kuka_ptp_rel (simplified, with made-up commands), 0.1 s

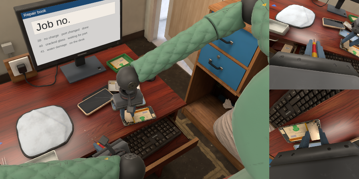R joints 92 39 -119 117 78 -65 -88, 635 -128 27, 0 0 -100, 21 98 0, 32. L joints 66 32 -112 137 -4 -109 -70, 538 49 70, 86 9 -50, 10 -99 0, 13. Torso joints 664. Base. Camera 95 211 824, 58 -40 -71, -53 -85 4

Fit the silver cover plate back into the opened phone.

R: PTP_REL {A1 -0.11, A2 0.05, A3 -0.02, A4 0.01, A5 -0.11, A6 0.05, A7 0.26}
R: GRIP(30.0)
L: GRIP(0.0)
